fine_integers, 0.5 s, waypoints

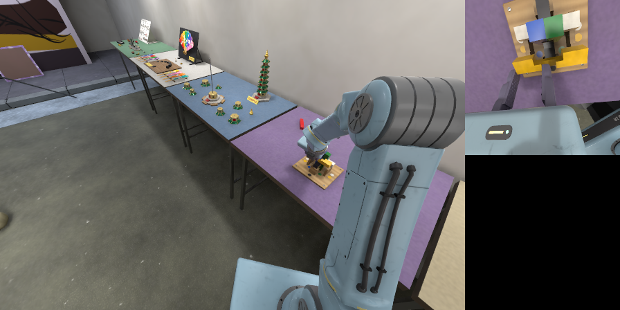R 582 -49 105, 36 -30 -88, -64 -77 0, 38. Camera 20 201 617, 69 14 -71, 20 -98 0
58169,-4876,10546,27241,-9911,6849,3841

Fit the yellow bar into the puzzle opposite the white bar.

58634,-5108,9473,26740,-10847,6733,26
